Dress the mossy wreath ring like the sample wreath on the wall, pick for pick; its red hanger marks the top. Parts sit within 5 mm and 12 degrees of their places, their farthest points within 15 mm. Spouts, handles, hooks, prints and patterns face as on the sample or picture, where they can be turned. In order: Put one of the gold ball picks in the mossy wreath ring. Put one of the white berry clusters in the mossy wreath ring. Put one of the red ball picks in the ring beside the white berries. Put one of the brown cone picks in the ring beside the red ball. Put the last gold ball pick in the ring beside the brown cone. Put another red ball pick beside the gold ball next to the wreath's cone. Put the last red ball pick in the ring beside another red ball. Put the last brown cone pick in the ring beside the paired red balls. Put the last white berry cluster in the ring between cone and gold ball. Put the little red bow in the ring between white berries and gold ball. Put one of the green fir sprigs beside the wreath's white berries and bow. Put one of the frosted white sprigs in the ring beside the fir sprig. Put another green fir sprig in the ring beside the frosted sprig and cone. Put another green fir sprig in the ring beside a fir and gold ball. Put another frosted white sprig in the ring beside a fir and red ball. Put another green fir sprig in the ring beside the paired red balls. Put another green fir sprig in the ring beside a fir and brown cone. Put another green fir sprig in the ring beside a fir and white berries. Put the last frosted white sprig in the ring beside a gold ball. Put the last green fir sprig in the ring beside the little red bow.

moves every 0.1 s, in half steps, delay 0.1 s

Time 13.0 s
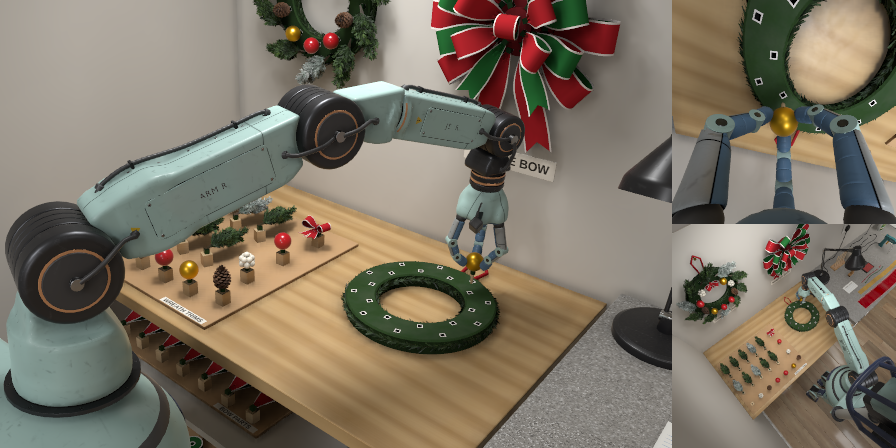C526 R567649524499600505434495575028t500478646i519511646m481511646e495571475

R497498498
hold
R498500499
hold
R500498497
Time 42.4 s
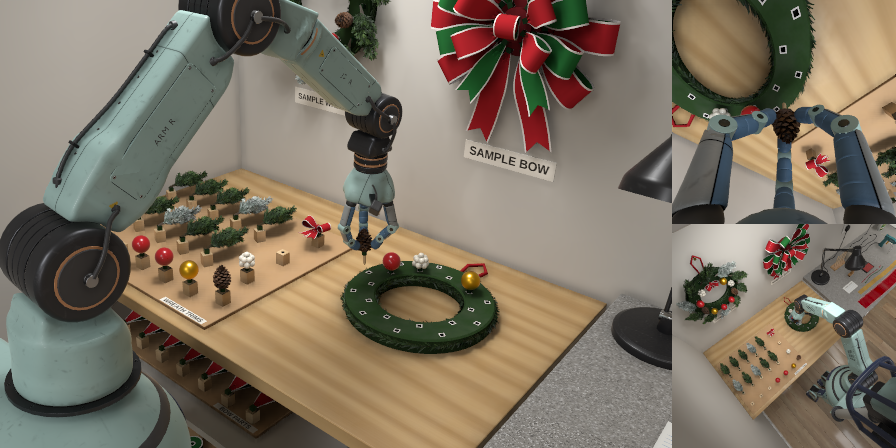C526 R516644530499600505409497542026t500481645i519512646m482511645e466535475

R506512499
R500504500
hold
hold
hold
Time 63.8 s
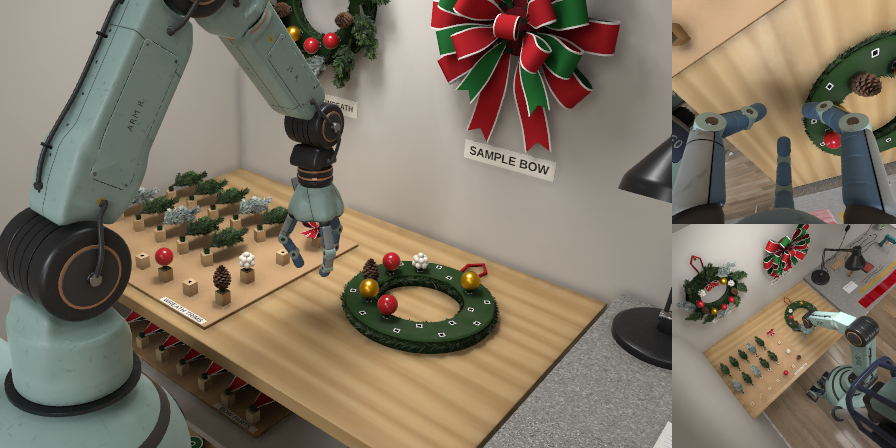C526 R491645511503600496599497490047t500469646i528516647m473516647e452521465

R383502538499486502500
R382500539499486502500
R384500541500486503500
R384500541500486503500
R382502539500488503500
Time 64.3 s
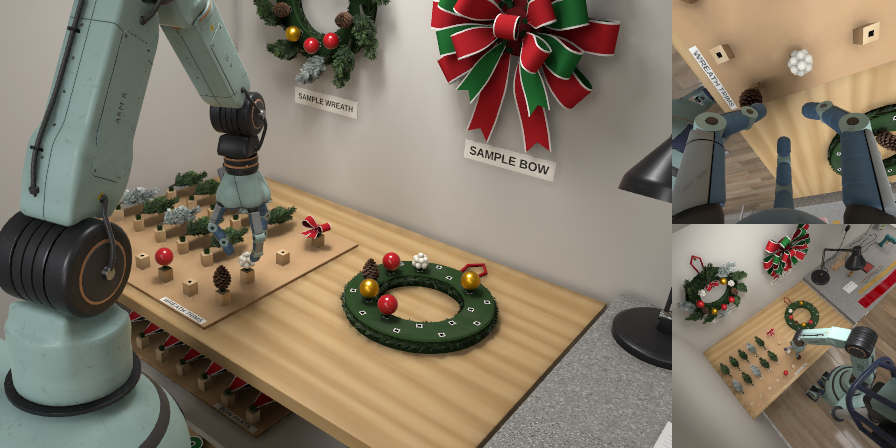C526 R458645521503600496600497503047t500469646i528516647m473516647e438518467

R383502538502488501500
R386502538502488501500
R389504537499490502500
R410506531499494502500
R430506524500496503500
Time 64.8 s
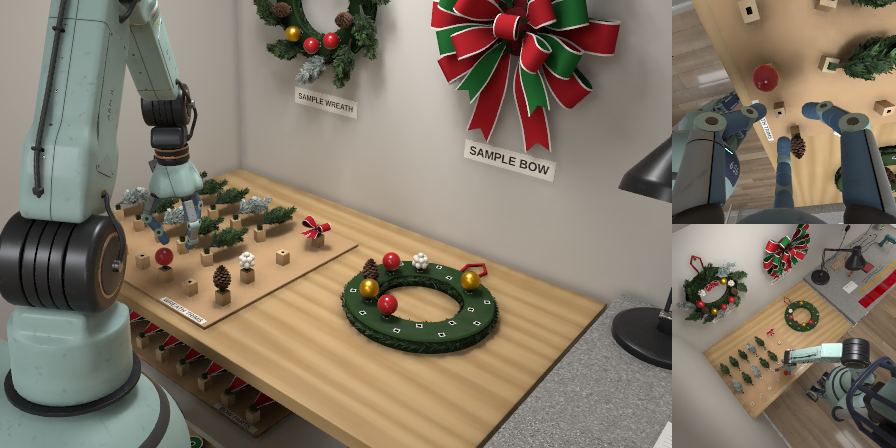C526 R427646531504600496599496513047t500469646i528516647m473516647e426519473

R462504513
R485502506500498503500
R496502502
hold
hold
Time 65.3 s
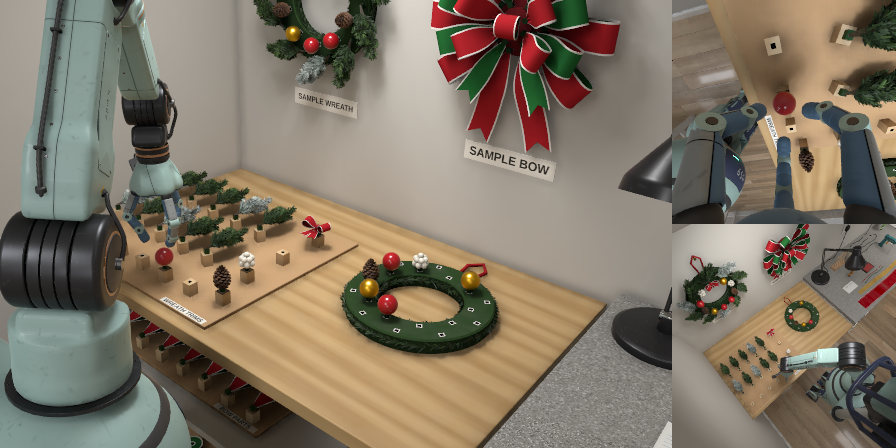C526 R420646534503600496599498515047t500469646i528516647m473516647e422520476

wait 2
R500514500
R499530502
R499538502
R499536502t500505500i495497500m504498500
R500530500
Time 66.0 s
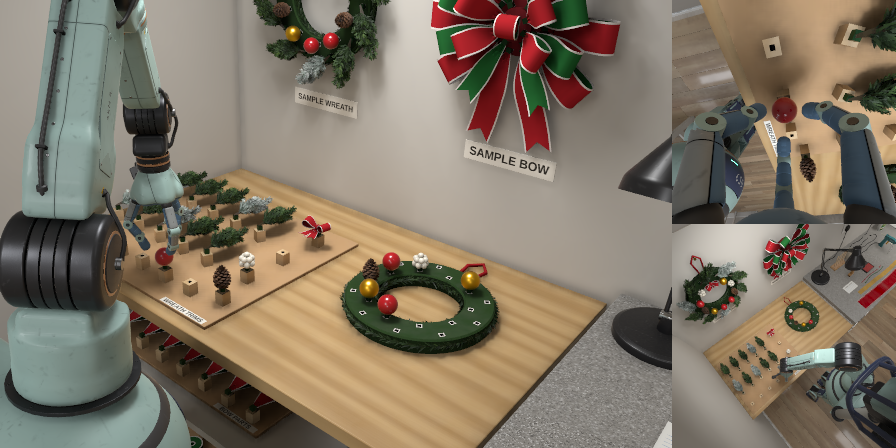C526 R420652534503600496599498515047t500469646i528516647m473516647e422523479

R500520500i495497500m504498500
R500512500t500505500i495497500m504497500
R500506500t500505500i495497500m504497500
Ri495497500m504497500
Rt500501500i498499499m501500500
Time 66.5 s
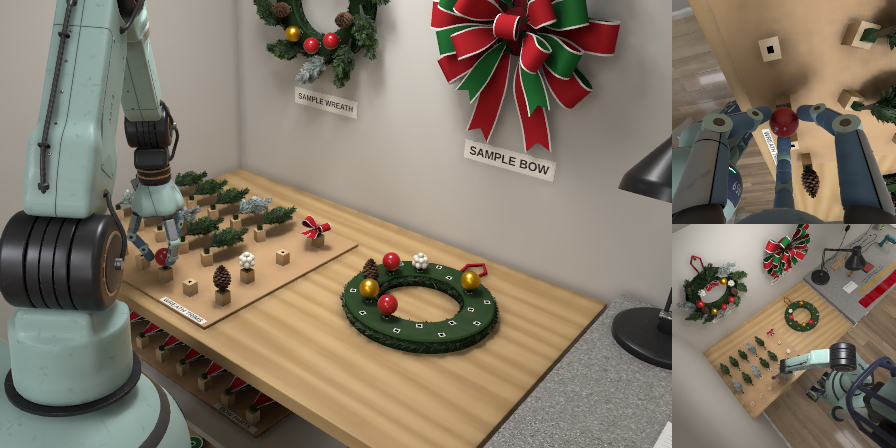C526 R420657534503600496599498515034t500476647i522512647m478513647e422525483

Rt500511495i484491492m514492493
Rt500522489i472484482m527485483
R500498500t500529483i464480473m535480474
R500482500i466480474m534481475
R501462498t500525486i469482478m531483479
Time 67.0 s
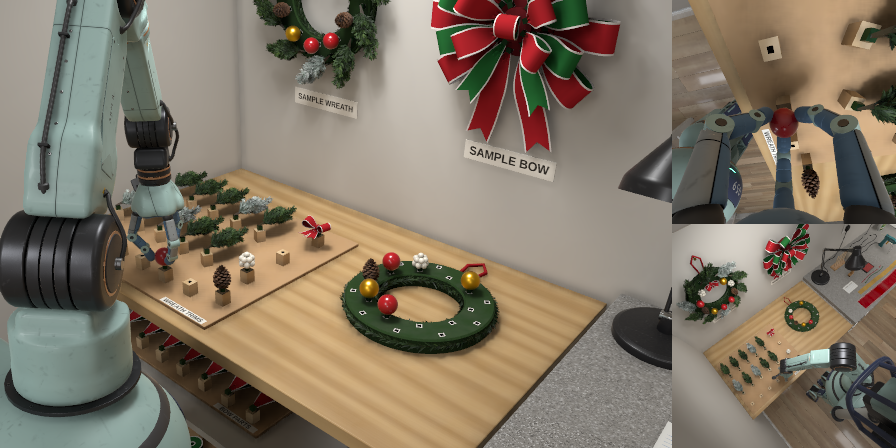C526 R420657534503600496599498515028t500478646i519511646m480511646e422525483

R508444496t500518491i476485485m524487486
R522434492
R555440482500498500500i475485485m524486486
R586454471498496499500t500520490i474484483m525485484
R605468463498494499500t500523488i470483480m529484481
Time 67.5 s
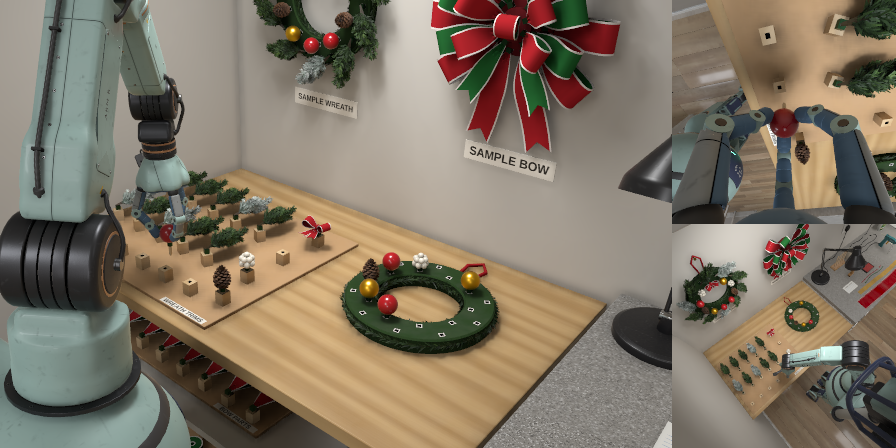C526 R426642532503600496599498516028t500478645i519511646m480511646e425518472

R616484459498494499500t500525486i468481476m532482478
R619494459500494497500t500526485i466480475m533481476
R616500459500492497500
R619502459498492499500
R619502459498492499500
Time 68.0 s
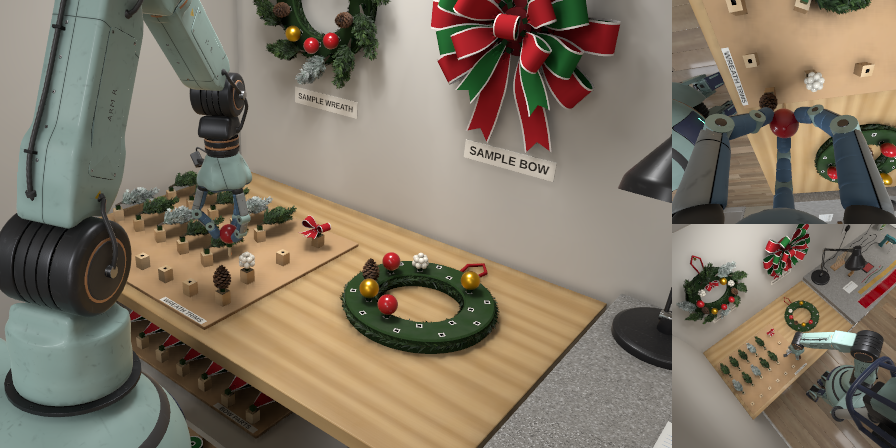C526 R457638521503600497597498522028t500479645i519511646m481511645e434515463

R622500459500490497500
R619500459500490497500
R619502459500492497500
R618502461500492497500
R618500461498492499500
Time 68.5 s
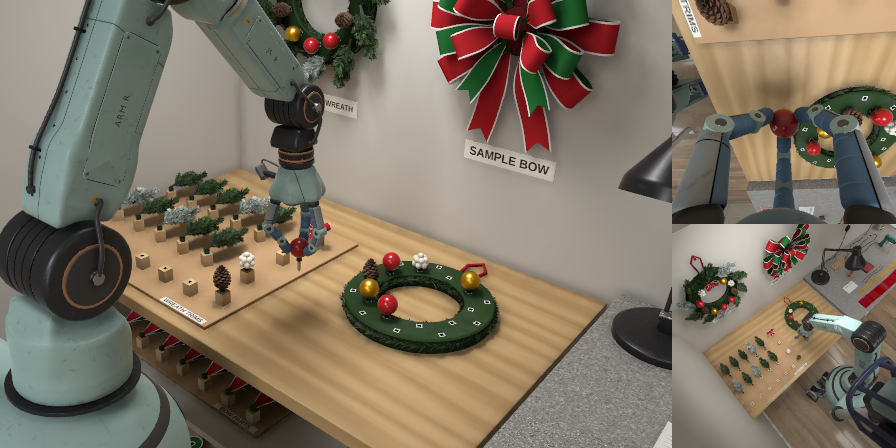C526 R486638511503600497596498529028t500479645i519511646m481511645e446517461

R620502457498492499500
R620504457500492497500
R619506459500492497500
R617514462498494499500
R608524463498494499500
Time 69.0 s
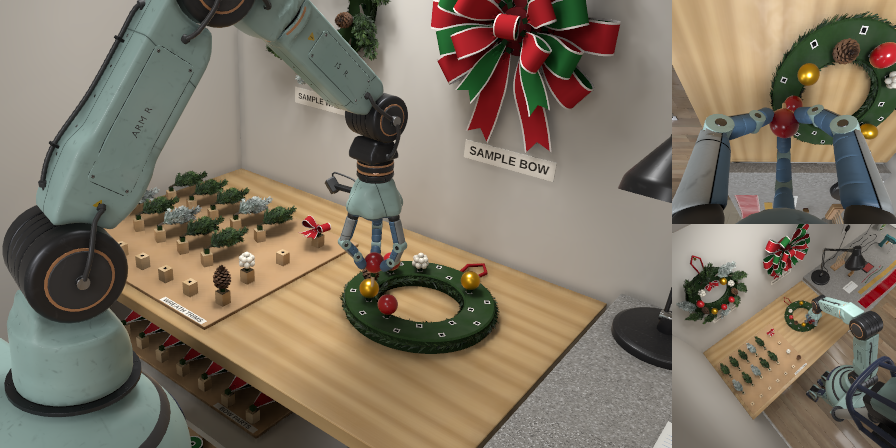C526 R522638499503600498593498537028t500479645i519511646m481511645e462523460

R579536474
R548542484500498497500
R521532493
R506516499t500524488i469481478m531483479
Rt500518492i476484485m524487486
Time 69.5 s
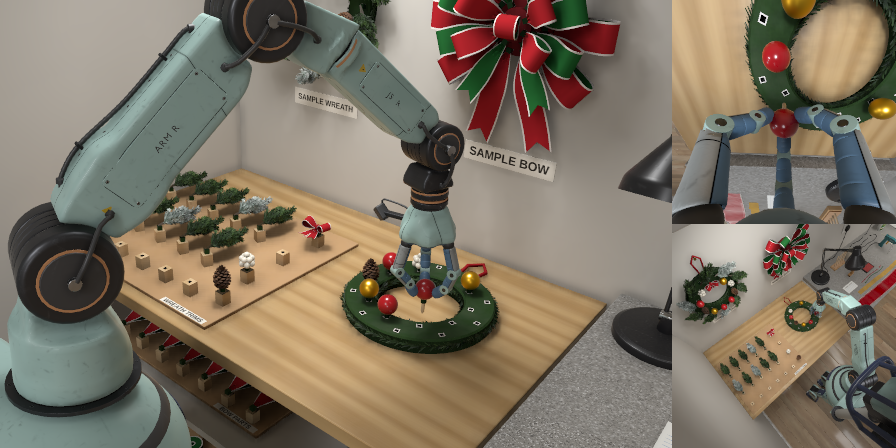C526 R540647492503600497592498540028t500479645i519511646m481511645e475533460

hold
R500500500
Rt500519491
hold
hold
R498506503
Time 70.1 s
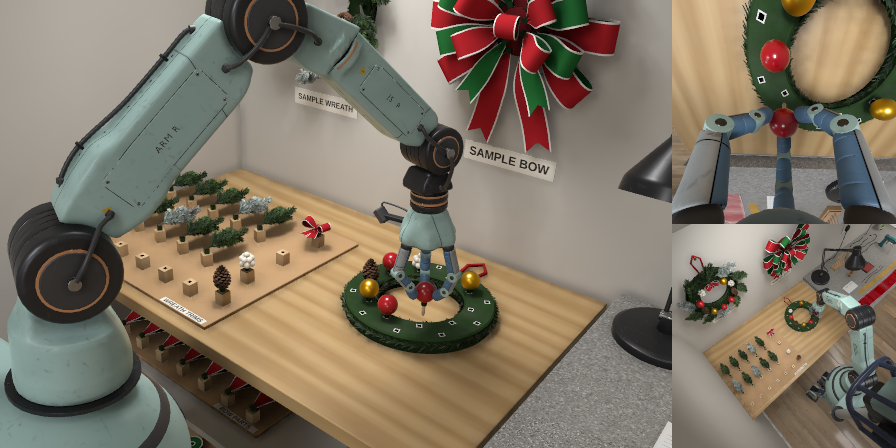C526 R540647492504600497592497540028t500478646i519510646m481511645e475533461

R495514506502500501500
R495520506
R496524505502500501500
R499522502
R502520497
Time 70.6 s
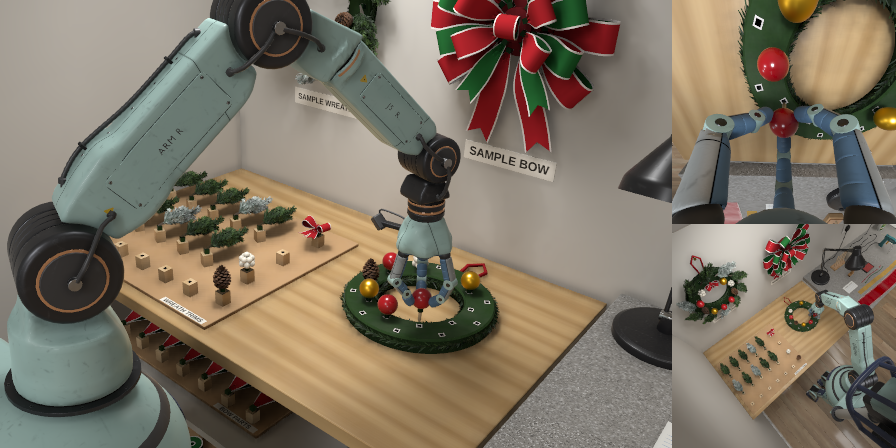C526 R539652494503600498592498540028t500478646i519510646m481511645e477535462

R502520497
R500522500
R499524502t500521490i474485484m525486485
R500528500t500523488i471483480m528484482
R500528500t500526486i468481477m531482479
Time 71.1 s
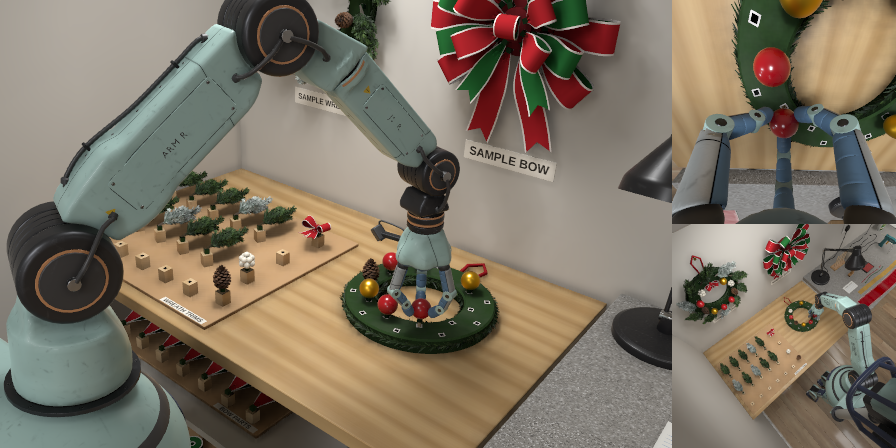C526 R539656493503600498592498540028t500478646i519510646m481511645e479537463

R500524500t500527485i467480475m532481477
R500518500
hold
Ri467481475
hold
Rt500520490i473485484m526485485
R500512500t500507497i490494496m510495496
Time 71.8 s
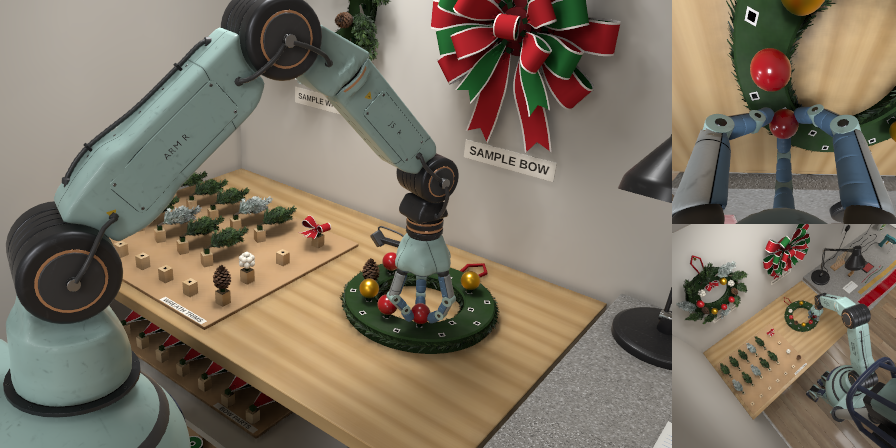C526 R539659493503600498592498540027t500479645i519511645m481511645e480538464

R500510500t500499500i501500500m499500500
R500504500t500497500i503501500m497501500
R500494500t500495500i504502500m496502500
R498474499t500493500i506504500m494503500
R492454501t500493501i506504500m494504501
R463450509500494500500t500496501i504503501m496503501
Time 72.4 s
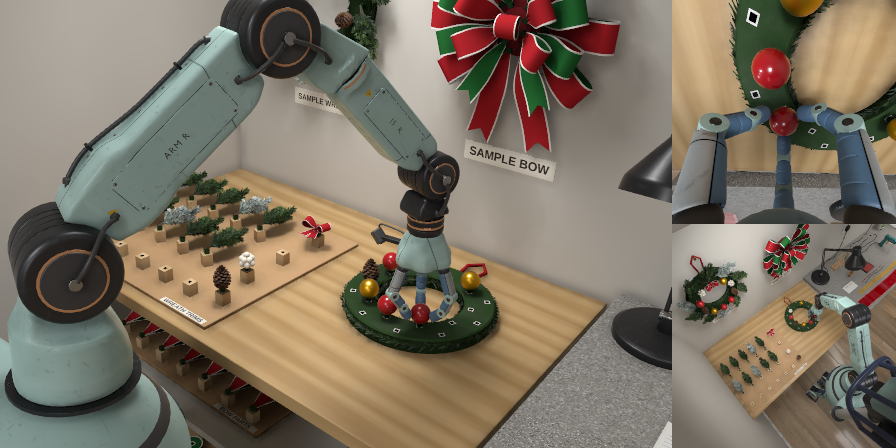C526 R539657493503600498592498540038t500473645i523513646m477513645e479537463

R428454517500490500500
R399464525500486500500
R381476528499480502500
R374488530499478502500
R371494531500476500500
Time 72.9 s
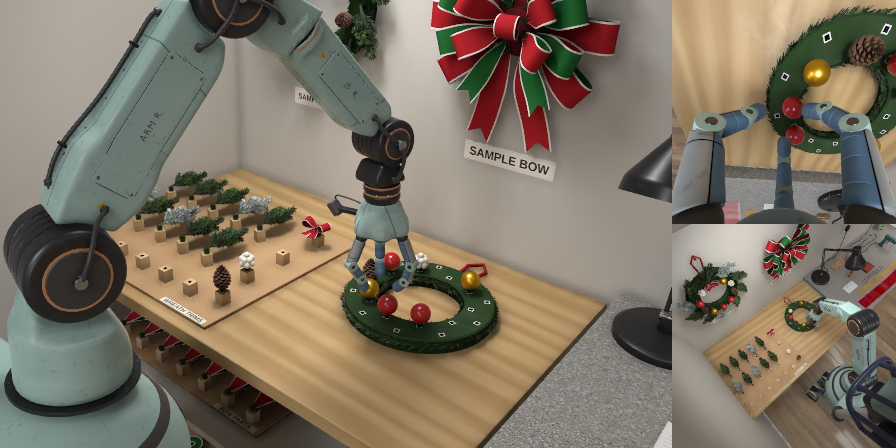C526 R518646498504600499587497550047t500469646i527516647m473516646e463525461

R371498531500474500500
R371500531499474502500
R371502531499476502500
R374502530499476502500
R373502532500478503500
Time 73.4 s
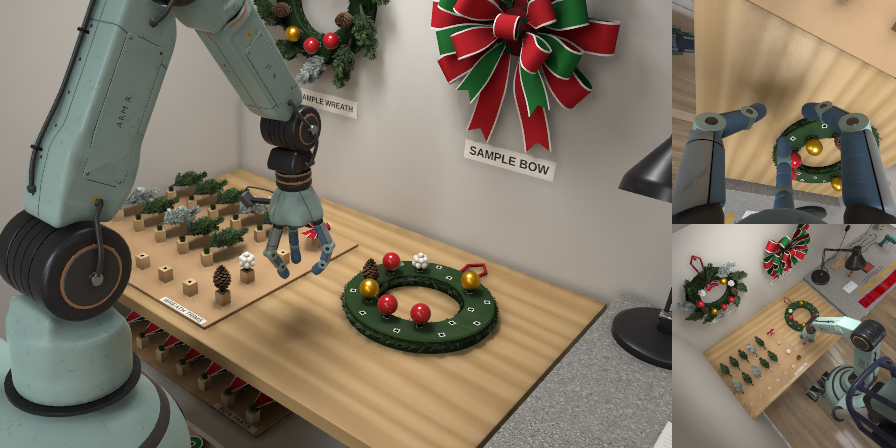C526 R483645507505600499572497569047t500469646i527516647m473516646e445517461

R377504530502480501500
R399506525502484501500
R424506519500490503500
R454506512499494502500
R482504506
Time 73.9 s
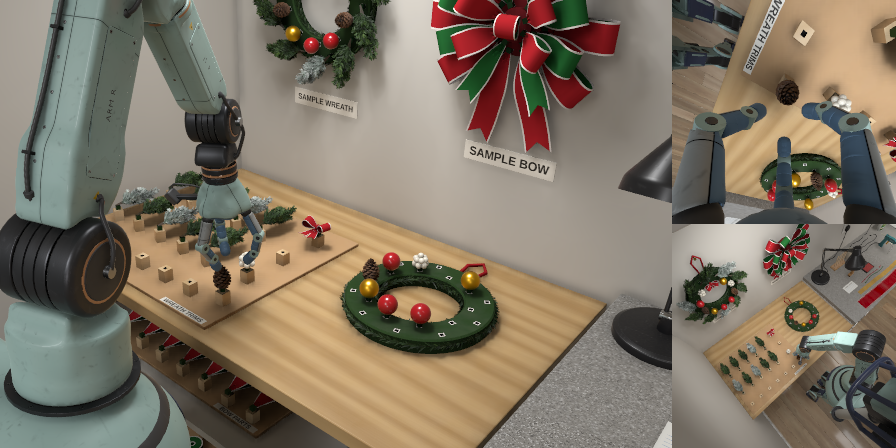C526 R453646513506600500560497580047t500469646i527516647m473516646e434515462

hold
hold
hold
hold
hold
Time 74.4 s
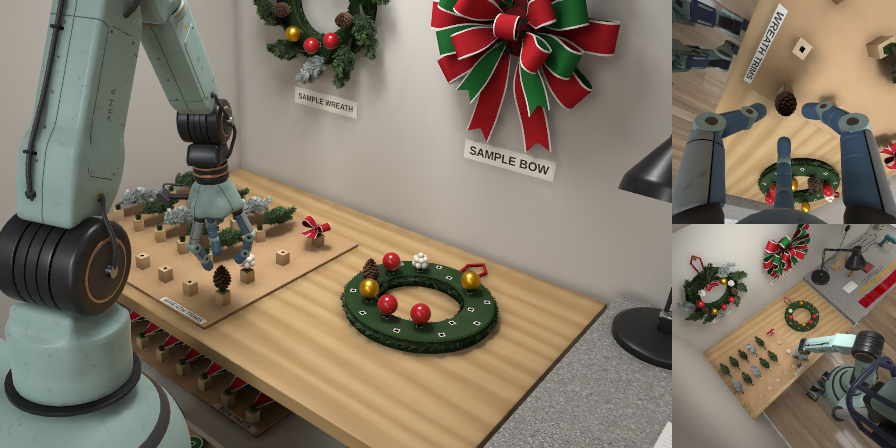C526 R451646514506600499559497581047t500469646i527516647m473516646e433515462

R499516502
R499530502
R500536503
R500538503t500504500i495497499m503498500
R500530500i495497499
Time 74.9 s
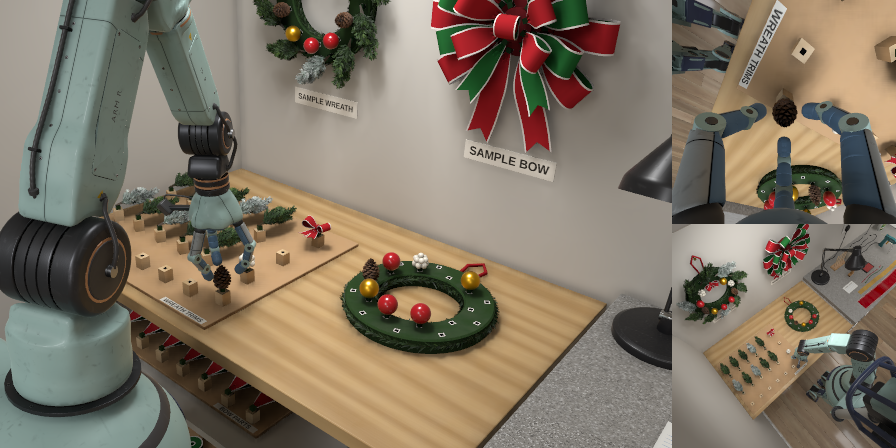C526 R451653514506600499559498581047t500469646i527516647m473516646e434517467

R500520500t500504500i495497500m503498500
R500512500t500504500i496498500m504498500
R500506500t500504500i497498500
Rt500504500i496498500m503498500
Rt500504500i496498500m503498500
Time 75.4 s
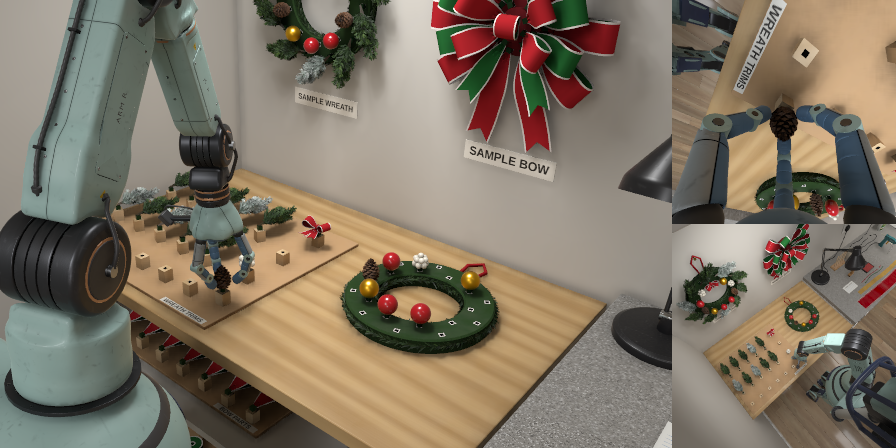C526 R451657515506600499559497581034t500475646i521512646m478513646e436519471

Rt500499500i501500500m503498500
Ri501500500m503498500
R500498500t500501500i499499499m501500500
R500482500t500513496i484491493m513492494
R503464500t500522490i474485485m523487486
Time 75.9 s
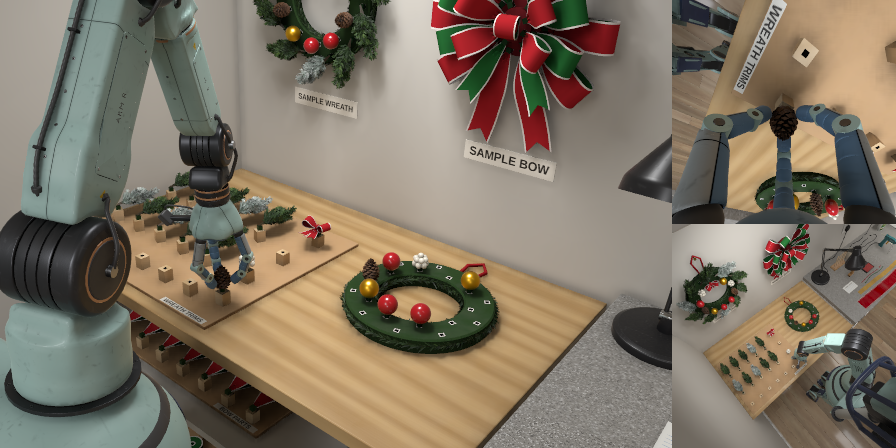C526 R451656514506600499559497581032t500476647i521512647m480511646e436519471

R514448496t500518491i477486487m521488487
R533442493t500520490i476485485m524487485
R568448488500498500500
R600462482
R619476479500498500500t500520490i474484483m525486484
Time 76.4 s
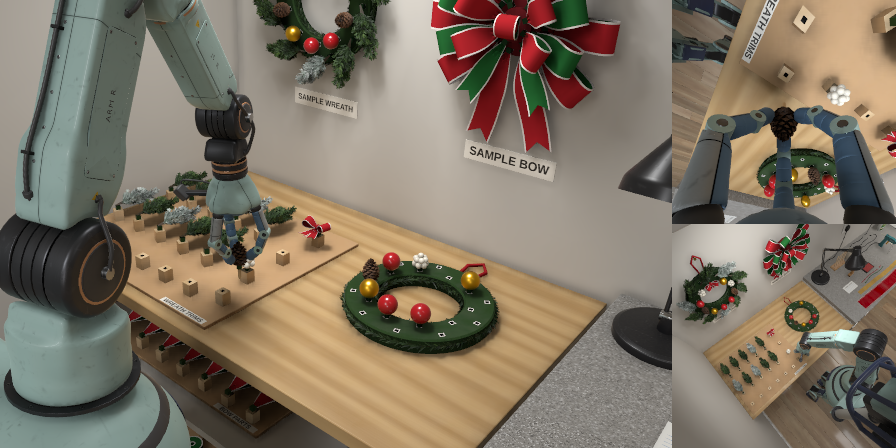C526 R462643513505600500558497581026t500479646i518511646m482510645e435514460

R627484478498496499500t500523488i471482480m528485481
R628492476498496499500t500526486i469480477m531483478
R627498478498496499500t500527484i468479475m532483476
R627500478500496497500
R628500476500496497500
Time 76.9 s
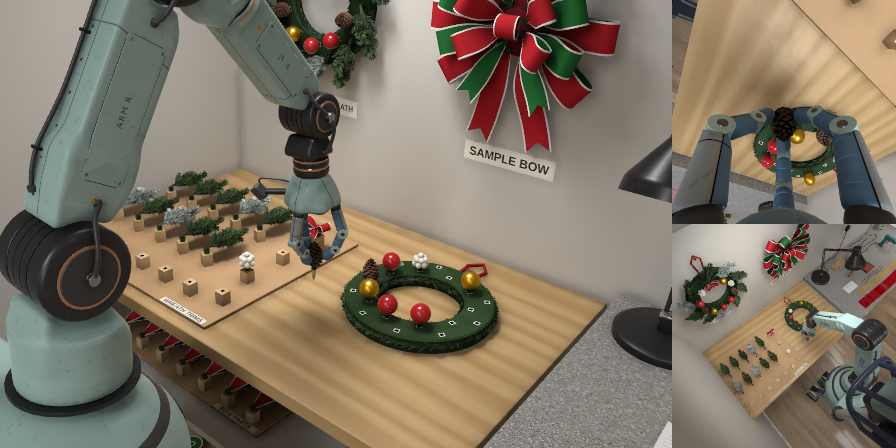C526 R497639507504600500556498583025t500479646i517511646m482510645e448517460

R627502478500496497500
R630502478498496499500
R627504478498496499500
R624510478500496497500
R627516478500496497500
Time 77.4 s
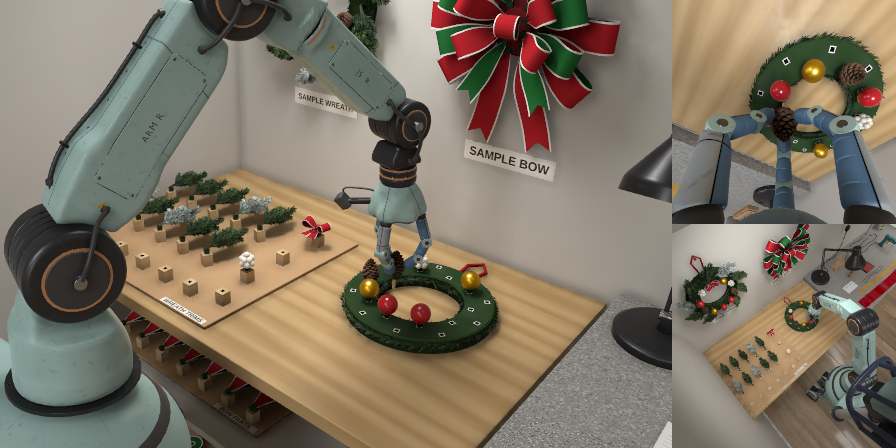C526 R531640500504600500552498585025t500480645i517511646m482510645e466526461

R620524480
R591534485500498497500
R556540491
R527530495
R507514501t500524487i470481478m530484479
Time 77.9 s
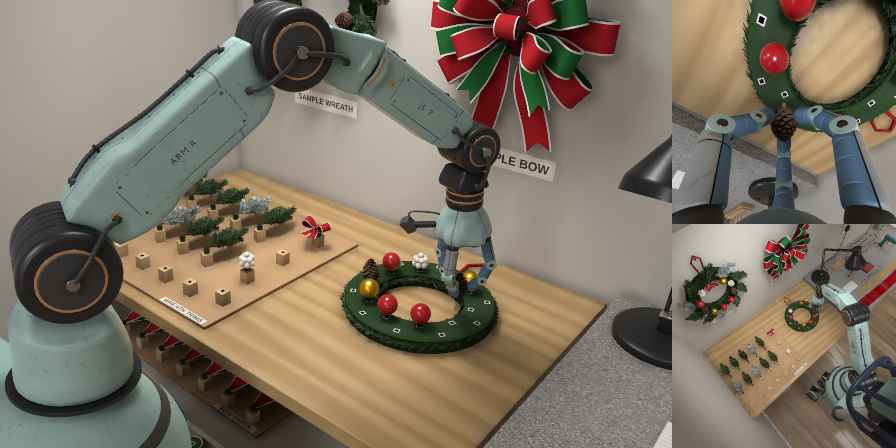C526 R556648496504600500551498586025t500480645i517511646m482510645e484541462

R499506502t500518491i477484485m524488486
hold
hold
hold
hold
R497502500
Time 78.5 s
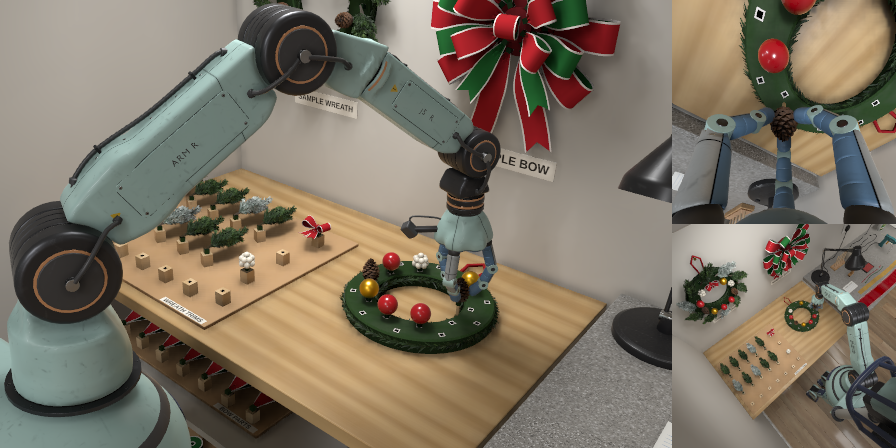C526 R556649496505600500551497586026t500479646i518511646m482510645e485543463

R494504501
R492508501
R492510501
R494514501502500501500
R497516500
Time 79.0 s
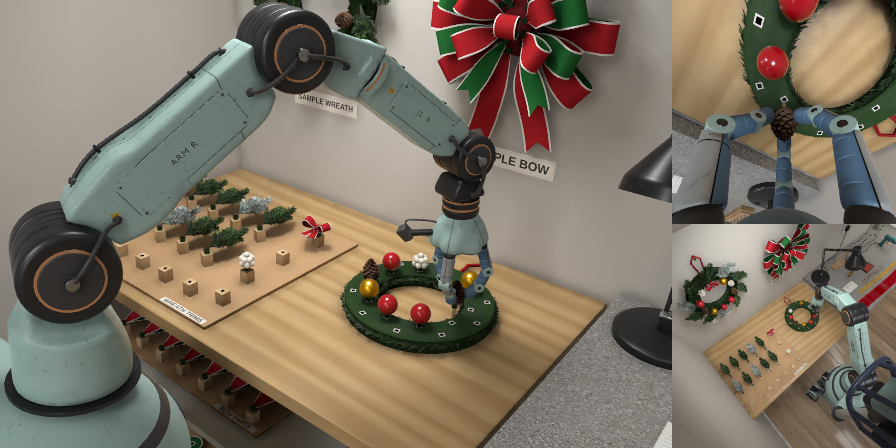C526 R554651496505600500551497586026t500479646i518511646m482510645e484542463

R503518500
R504518501
R503518500
R500520500
R500528500t499522489i473483481m527487483
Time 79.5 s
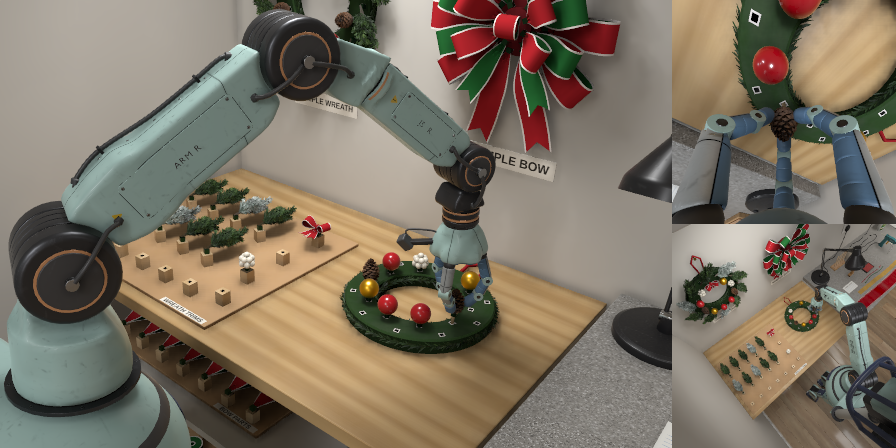C526 R554655496505600501551497586026t500479646i518511646m482510645e486544463

R500532500t499524487i470481478m530485480
R500530500t499527485i467480475m532483477
R500526500t499527485
R500522500m531482477
hold
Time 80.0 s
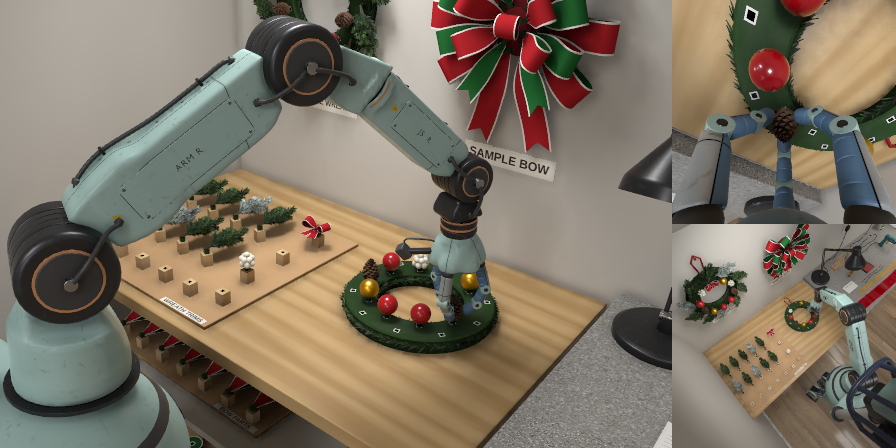C526 R554659496505600501551496586025t500480645i517511645m482511645e487546464

hold
R500518500t500514494i482489490m517490491
R500514500t500501500i499500500m501500500
R500506500t500498500i502501500m499501500
R502496501t500496500i503501500m497502500
R499474502t500492500i507503500m494503500
R495450503t500490501i508504501m492504501
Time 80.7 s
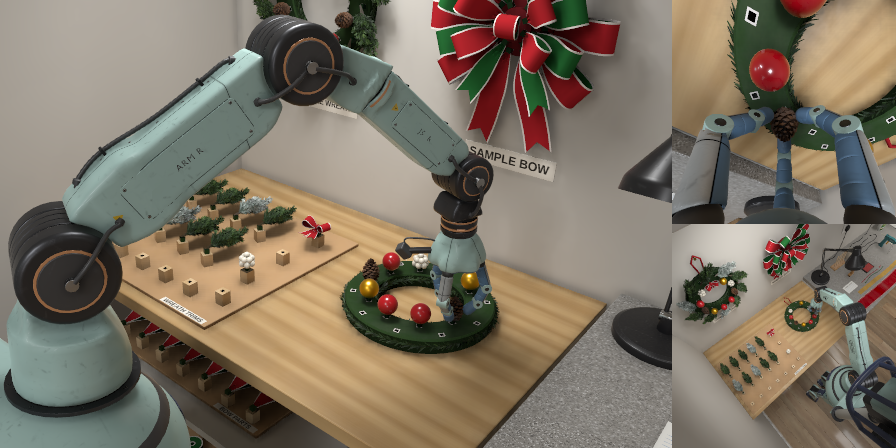C526 R554659496505600501551497586031t500477645i520513646m480512645e487546464

R473440509500498500500t500493501i506503501m494503501
R445442521500494500500t500497501
R414462534499490502500i501500500
R393484545499488502500
R382496549500486500500
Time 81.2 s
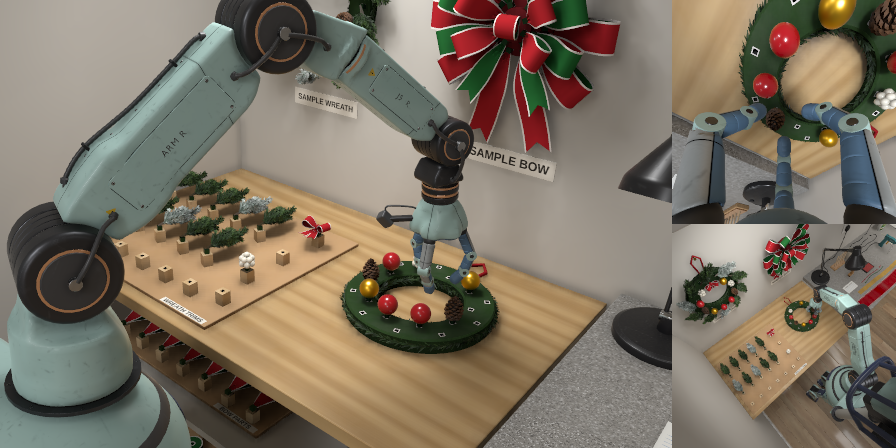C526 R543645501505600501547497588046t500469646i527516647m473515646e476535463

R378500549500484500500
R379500547499482502500
R382500547499482502500
R382502549500482503500
R379502550500482503500
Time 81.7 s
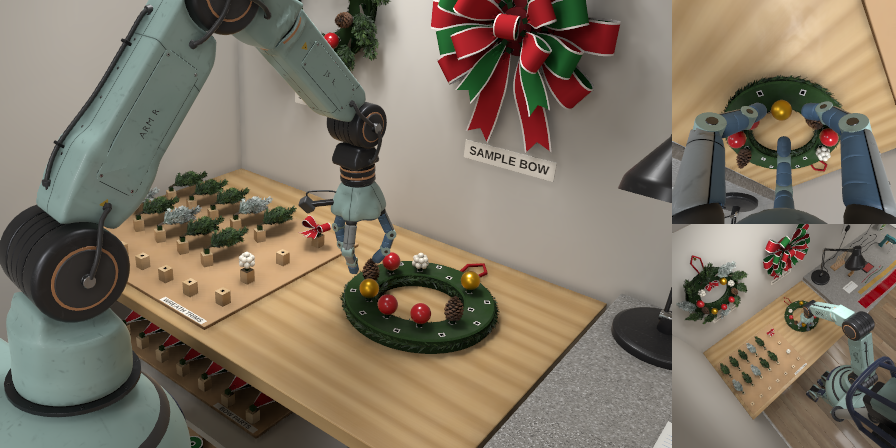C526 R510645514506600501533497594046t500469647i527516647m473515646e459525467

R380500548502484501500
R379500550502484501500
R382500549499484502500
R386502548499486502500
R403504538500490503500
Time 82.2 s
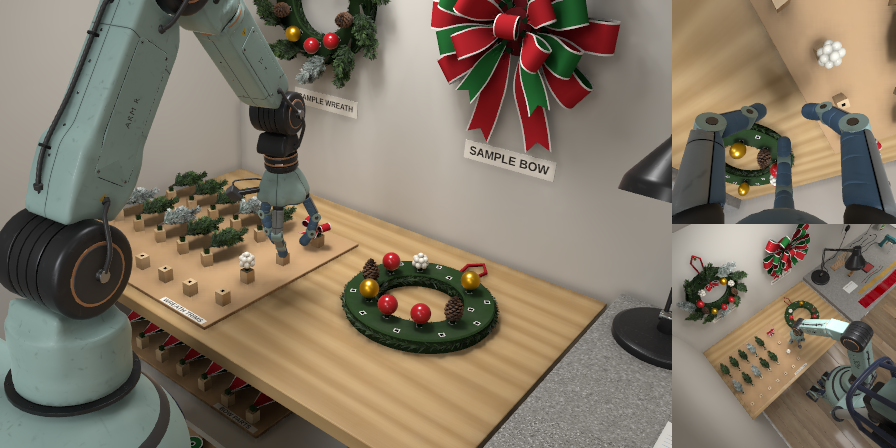C526 R480645526506600502519497598046t500469647i527516647m473515646e444521471

R429506528502492501500
R461506517
R485506509
R499504502500500503500
R500502500
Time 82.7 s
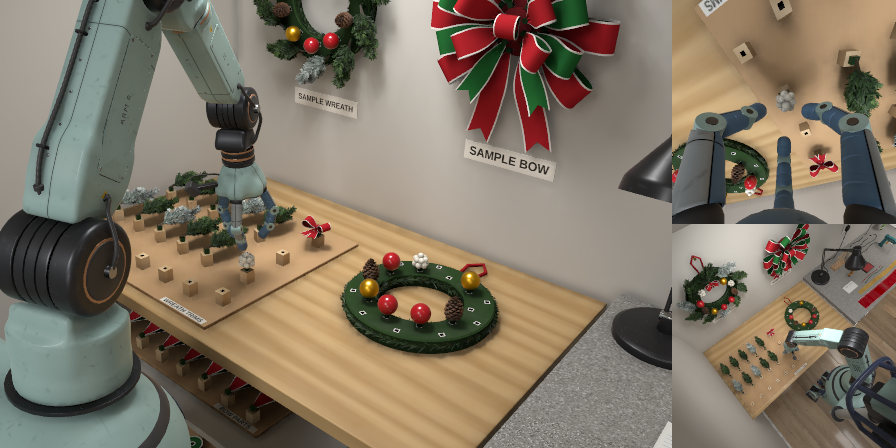C526 R460646534506600502511497599046t500469647i527516647m473515646e438521474

hold
hold
hold
R500516500
R499532502
R499540502
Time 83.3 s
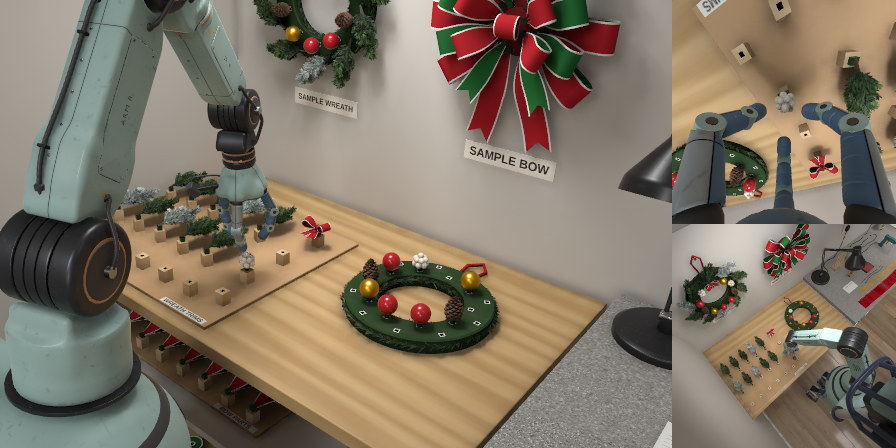C526 R460648534505600502511497599046t500469647i527516647m473515646e438522475

R499538502t500505500i496497500m503498500
R500532500
R500524500t500505500i496497500m503498500
R500514500t500505500i496497500m503498500
Rt500505500i496498500m503498500
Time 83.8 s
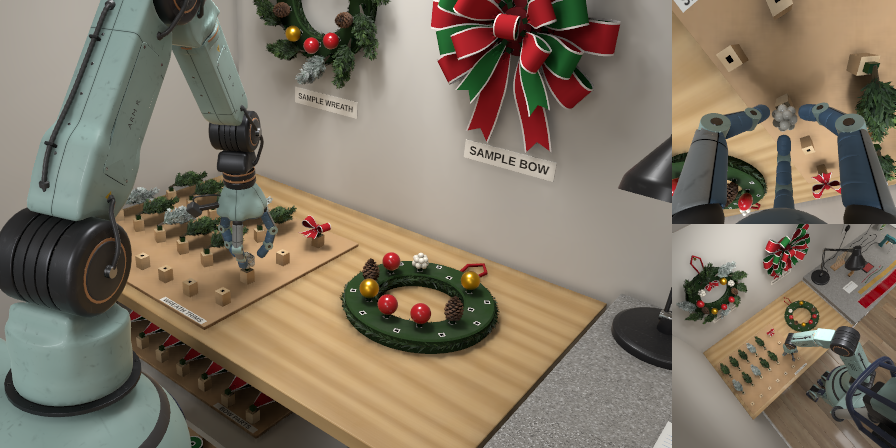C526 R460657535505600502511498599039t500473647i524514647m476514646e440526481

R498502499t500505500i496498500m504498500
Rt500505500i496498500
Rt500505500i496497500m504498500
Rt500501500i498499500m501500500
R500498500t500511494i485491492m514492493
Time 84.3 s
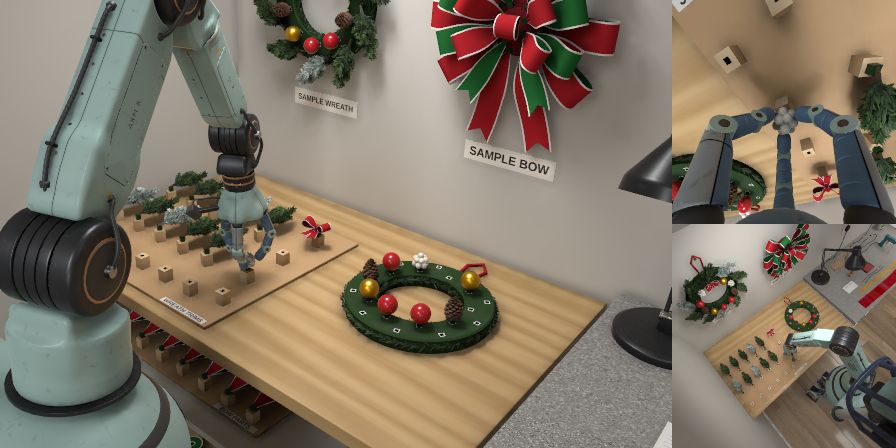C526 R459658535505600502511497599029t500479647i519511647m479512646e440527481

R500482500t500522488i473484482m527484483
R503464500t500528482i465480472m534480474
R515454497t500527484i467480474m533481476
R536454490500498500500
R572462483500496500500i468480475
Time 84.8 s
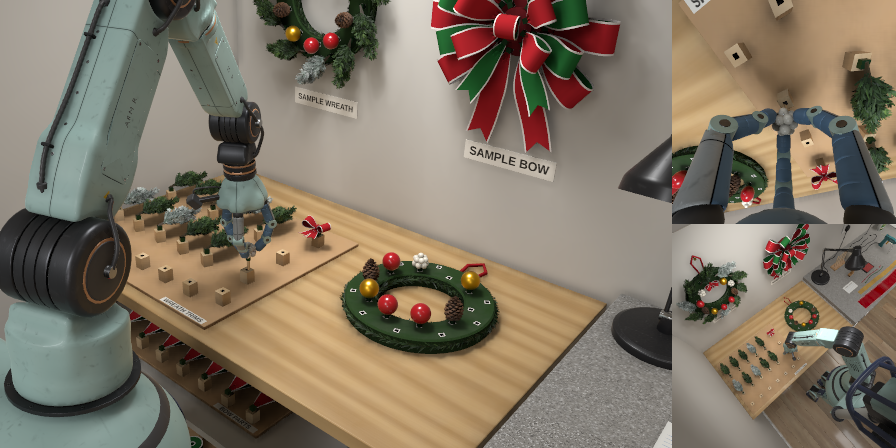C526 R461651534505600502511497599024t500482645i517511646m481511645e439524477

R603474477500496500500
R622484471498494499500
R624490468498492499500
R627494468500492497500
R630498468500492497500
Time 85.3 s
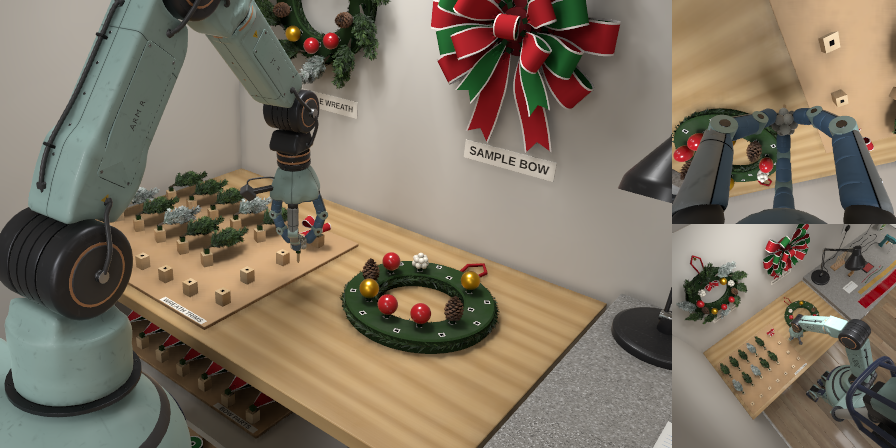C526 R488644528504600502506497600024t500482645i517511646m481511645e449523471

R629500469498492499500
R630502468498492499500
R630502468500492497500
R629500469500492497500
R626502470500492497500
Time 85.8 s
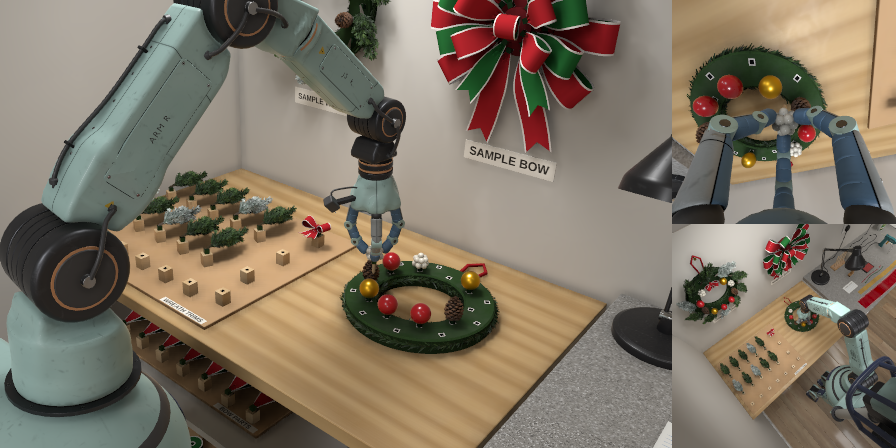C526 R524644519504600503498497600024t500482645i517511646m481511645e467532470

R627506468501494498500i469479475m534482476
R626510470500494500500
R616516472498494499500
R590524479500496497500
R561528487
